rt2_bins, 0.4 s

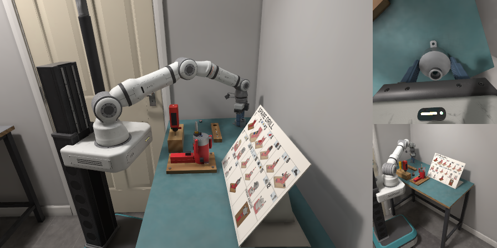R 597 499 25, 0 0 -100, 22 97 0, 66. Camera 667 -790 564, -28 88 -39, 96 28 -5

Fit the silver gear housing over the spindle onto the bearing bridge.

0 127 124 140 128 128 123 134
